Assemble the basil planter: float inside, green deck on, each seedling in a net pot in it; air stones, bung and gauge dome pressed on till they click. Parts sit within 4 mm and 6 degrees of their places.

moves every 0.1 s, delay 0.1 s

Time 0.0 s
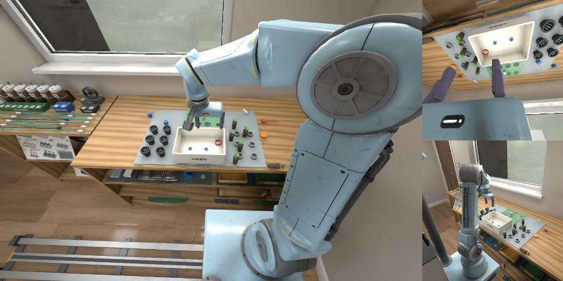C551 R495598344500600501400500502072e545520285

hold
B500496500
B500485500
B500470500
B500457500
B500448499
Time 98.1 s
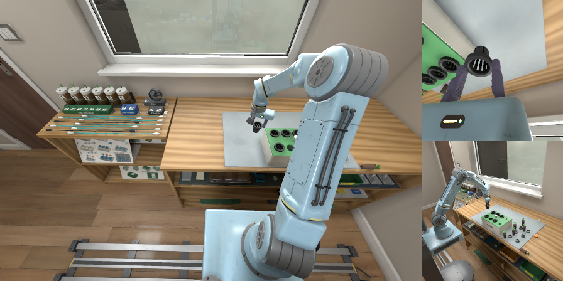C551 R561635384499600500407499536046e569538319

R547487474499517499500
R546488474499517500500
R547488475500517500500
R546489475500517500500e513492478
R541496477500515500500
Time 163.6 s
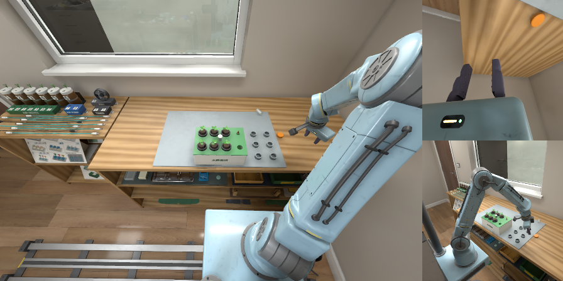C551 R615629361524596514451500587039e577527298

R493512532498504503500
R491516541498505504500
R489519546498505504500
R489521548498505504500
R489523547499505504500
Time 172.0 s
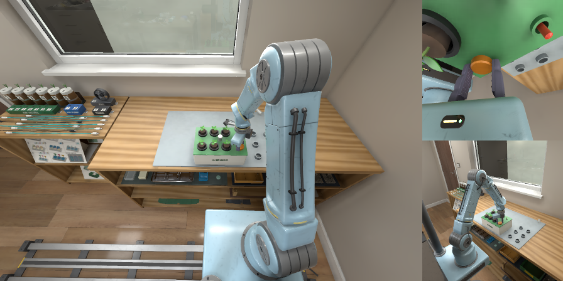C551 R543648363512599493550500587036e540534315

R501500501
hold
R501499502
R501494501
R501488501
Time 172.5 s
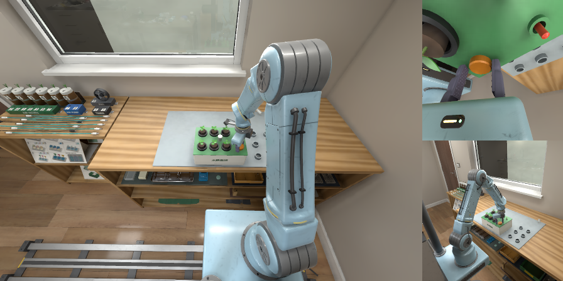C551 R544647363512599493550500587046e541534315

R502480505501496500500
R505476511501491499500
R509484515501486498500
R511494520501483498494
R512502521502482498500
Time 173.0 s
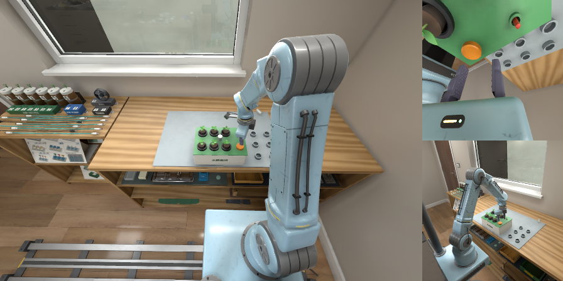C551 R547638368515599497535498594046e543531311

R511504521502481498500
R511505521502481498500
R511505522502481498500
R512505522503482498500
R511505521502482498500
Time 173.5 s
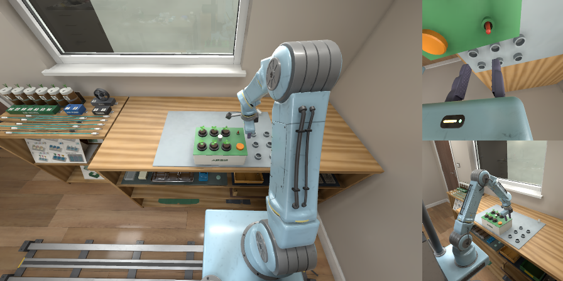C551 R553640380518598506500494600040e546535317

R511505521502481498500
R511505521502481498500
R511505522502481498500
R511505521502482499500
R511505521503482499500
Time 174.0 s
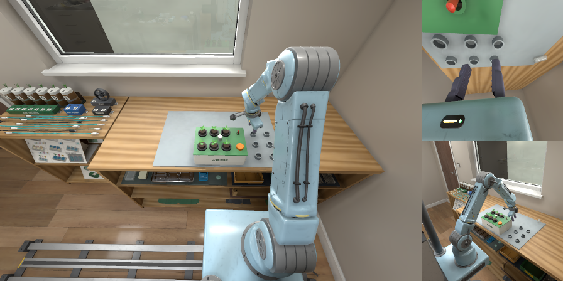C551 R559643392518597516464491593040e551539323

R511504521503481498500e518509509
R511505522502481498500
R511505522502482498500
R511505521502481498500
R510504521503481498500
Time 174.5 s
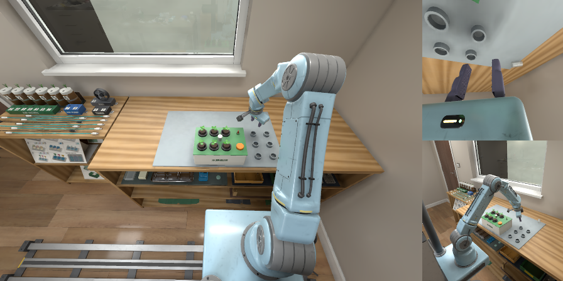C551 R565646404514596525434490574040e560544328

R511505521503482498500
R510505521502481498500
R511505521502481499500
R511505521502482499500
R510505521502481498500
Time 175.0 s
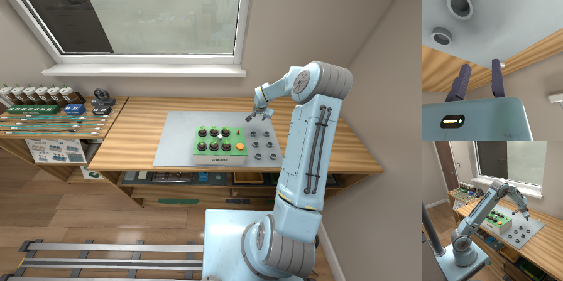C551 R571648416506594532411490545040e572551333

R510504521503481498500
R511504520503482498500
R511505520502482498500
R509505521502481499500
R510505521503481499500
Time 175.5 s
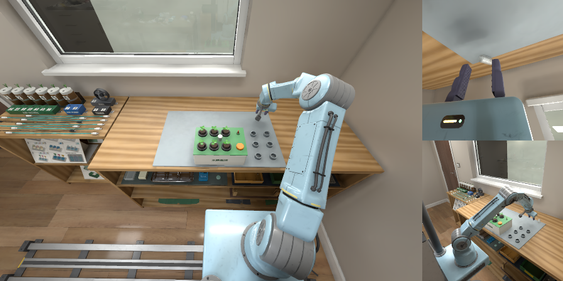C551 R576651427498593536401493511040e584562338

R511505520503481498500
R510505520502482498500
R510505521502481498500
R510505521502481498500
R509505519502483498500
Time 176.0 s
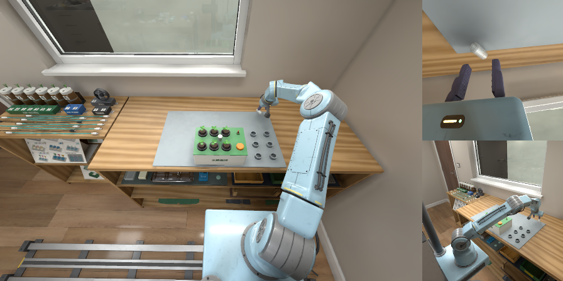C551 R582654439487592537403497475040e593577343

R508507516502485499500
R506511512502489499500
R504514508502493499500
R501511504501496500500
R500507502
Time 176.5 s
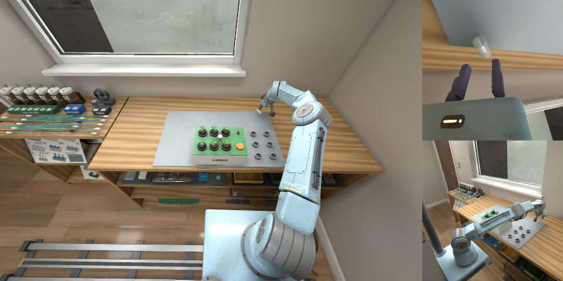C551 R585659445482591536411500454040e594592348

R500503501
hold
hold
R500500499
hold
R500500500500499500500
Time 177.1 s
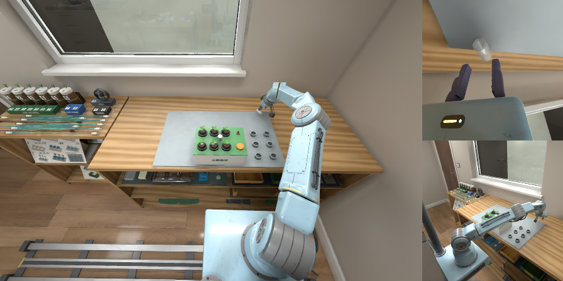C551 R585660445481591536411500454040e594594348

hold
hold
hold
hold
R500504500
R500509501
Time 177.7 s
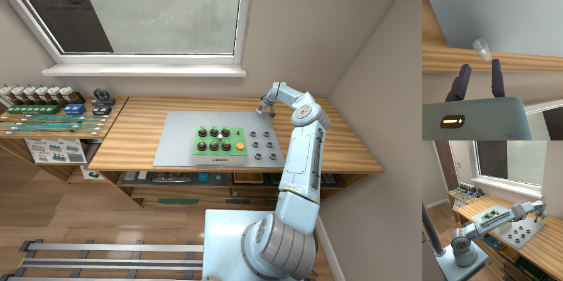C551 R585660446481591536412500453040e594594348

R500515503500500499500
R499519505
R500517505
R501514503
R501509502
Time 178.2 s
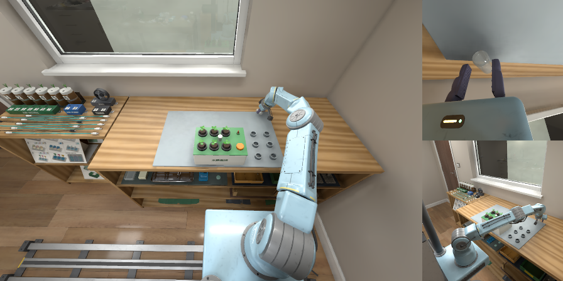C551 R585669447481592536412500453040e592600350

R500506501
R500503501
hold
hold
R500499500500500500477
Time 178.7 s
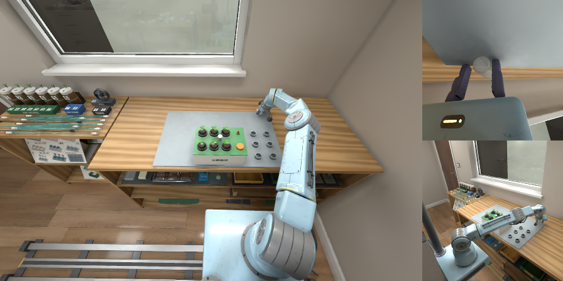C551 R585671448482592536412500453040e592603351

hold
hold
hold
hold
hold
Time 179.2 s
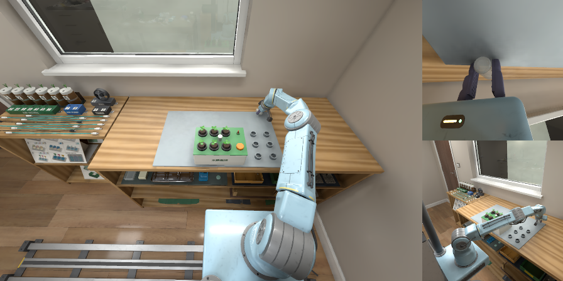C551 R585671448481592536412500453024e592602351

R500500500500500500490
hold
hold
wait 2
R500495500
R500488500
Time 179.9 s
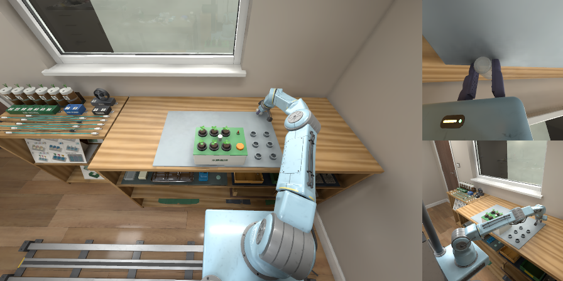C551 R585671448481592536412500453024e592602351

R498481497498502501500
R496479493495504502500
R492483488491507504500
R488488483488510505500e498488498
R486490480487511506500
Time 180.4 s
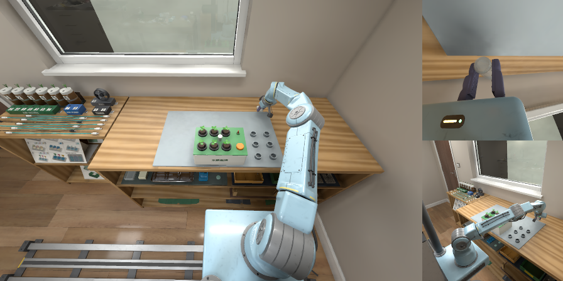C551 R583661444480594529408492462024e591596350

R487490479486511506500
R487491480486511506500
R486491481486511506500
R486490480486511506500
R486490480486511506500
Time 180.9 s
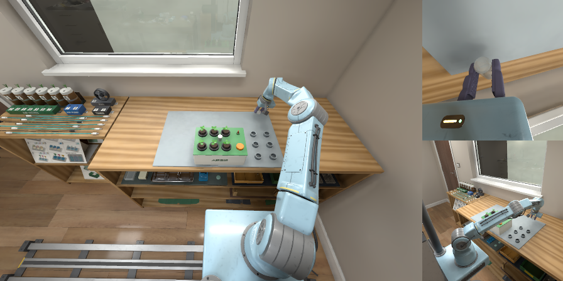C551 R575656433474596510404475486024e589589349

R486490480486511507500
R486489480486511507500
R486489480486511506500
R487490481486511506500
R486490481486512506500
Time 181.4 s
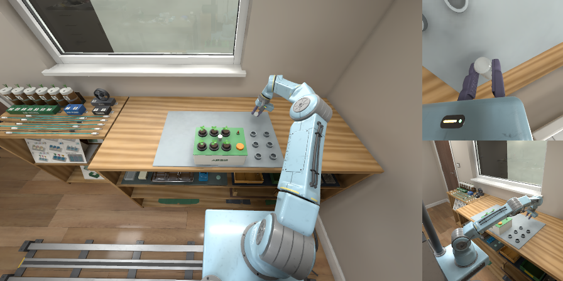C551 R568650422463592492408464515024e588584348

R487489481486512506500
R486489480486511506500
R486489481486511506500
R486489482486511507500
R486488482487511507500
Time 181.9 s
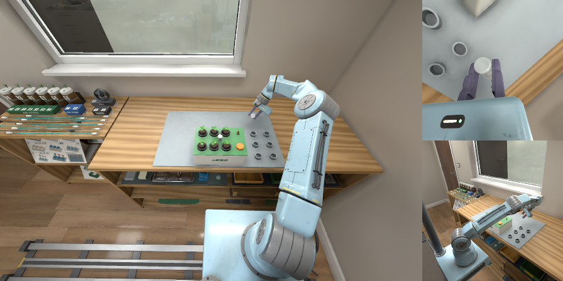C551 R560645412450584478419463545024e590579345

R486488481487511506500
R486488481486511506500
R486489482486511506500
R486488482486512506500e509492491
R486488482486512506500
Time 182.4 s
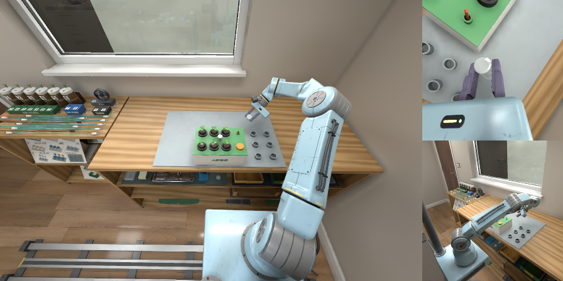C551 R552638400434569471438470572024e594572340

R487488482487511507500
R486488482487511507500
R486488482486511506500
R486488483486511506500
R487489484487511506500
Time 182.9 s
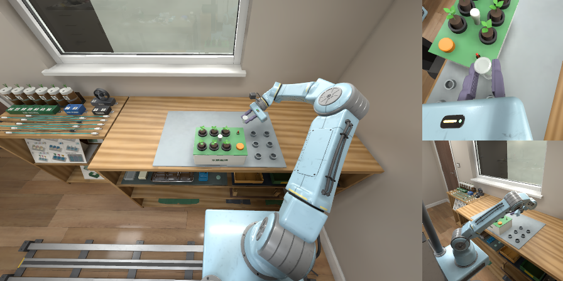C551 R544632391421555471456483588024e596567335

R488490485488510506500
R490494487489509505500
R493500490492507504500
R494506492494505502500
R497508496497503501500
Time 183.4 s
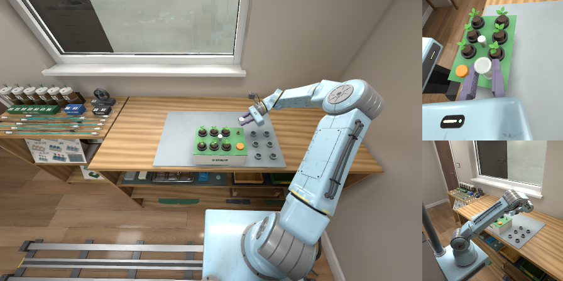C551 R539629384412542476473498596024e598562331

R499506499499501501500
R500504500
hold
hold
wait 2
R500505499
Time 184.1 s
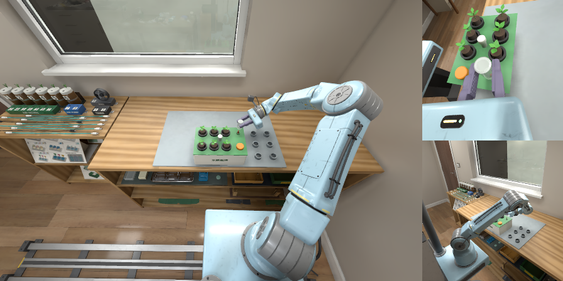C551 R538631384412541476474500597024e598563331

R500510499
R500516500
R500519500
R500517500
R500511500
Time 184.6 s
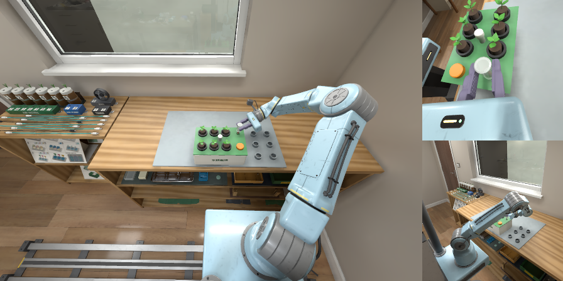C551 R538638383412540476474500597024e599567333

R500508500
R500508500
R500508500
R500506500
R500506500
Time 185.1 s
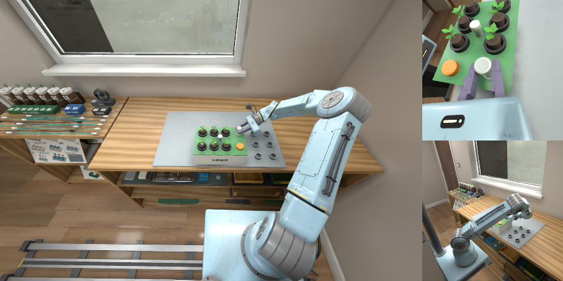C551 R538642383412540476474500597024e600570335

hold
R501503500
R501501500
hold
hold
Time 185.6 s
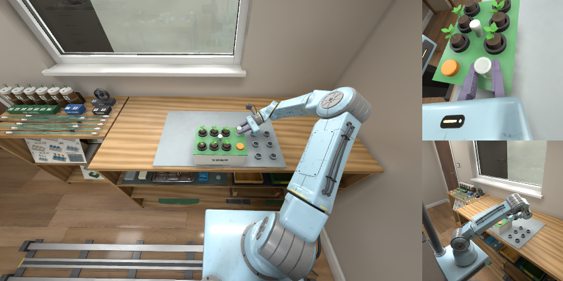C551 R538643383412540476474500597024e600570335

R500500500
hold
hold
hold
R500500500500500500510
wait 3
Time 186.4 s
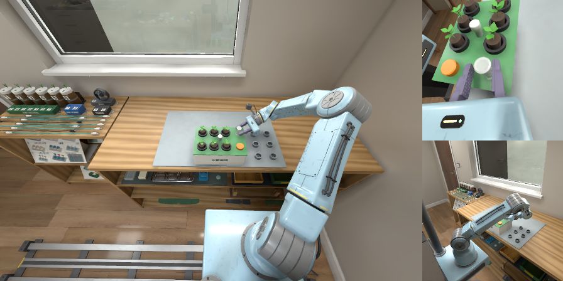C551 R538643383412541476474500597034e600570335

R499501501
hold
R501499502
R506496503
R512492503
R519485505
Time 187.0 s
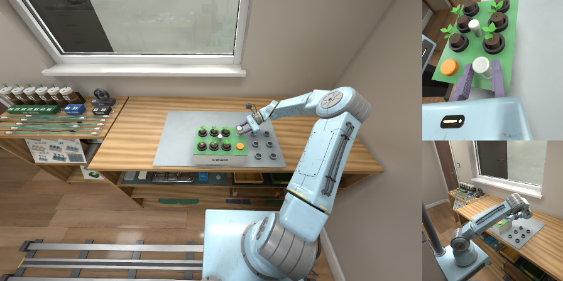C551 R539642384412541476474500597034e600570335

R526476507
R529468509
R530465510
R526468511
R523474511
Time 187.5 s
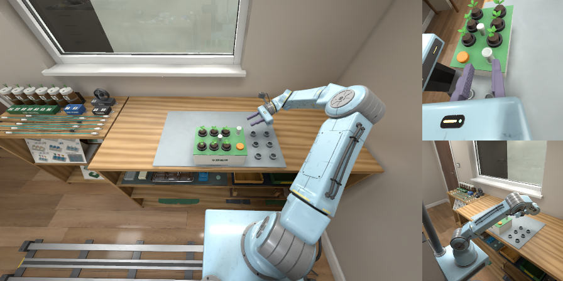C551 R554626389412541477474500597034e603566330

R518481509
R512488505
R507492503
R503496502
R501499501
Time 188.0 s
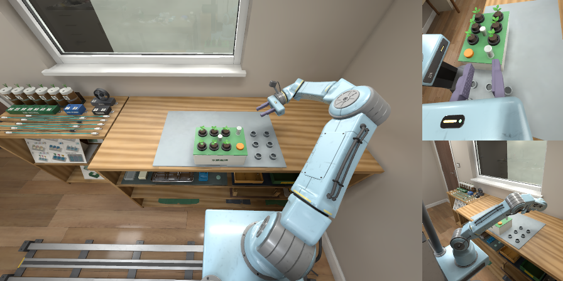C551 R561618392412541476474500597034e604566330

hold
hold
R500500500
hold
hold
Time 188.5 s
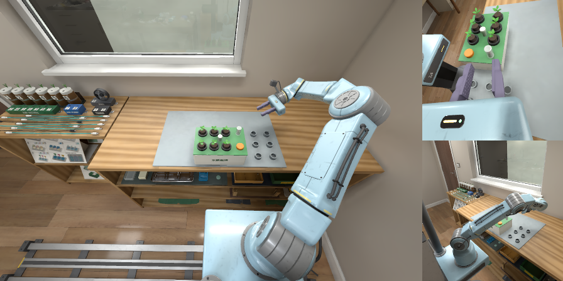C551 R562618393412541476474500597034e604566330

hold
hold
hold
hold
hold
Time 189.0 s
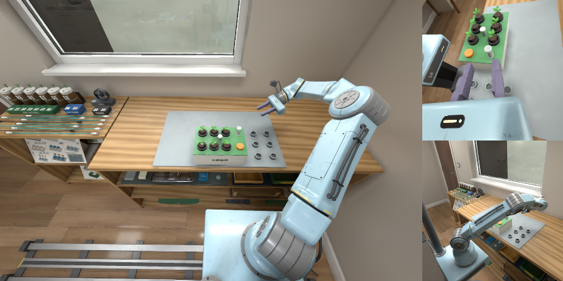C551 R562618393412541476474500597034e604566330

done
